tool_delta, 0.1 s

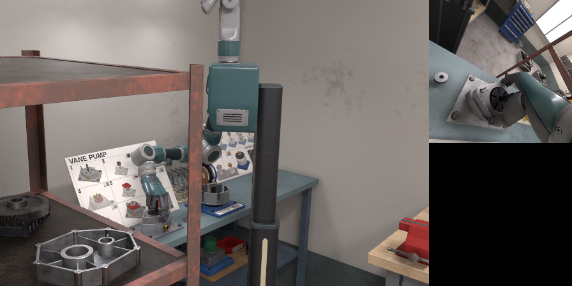R -192 642 1599, -7 99 -7, 59 -2 -81, 78, tips 14 1 125, 23 94 126, 6 94 126, -10 43 56, -22 42 51. Base. Camera 706, 1 23 97, 100 -3 0

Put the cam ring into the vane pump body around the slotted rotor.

R501501500500500500485t502524500i498488501m500488499r500499500l500500500 B500500500
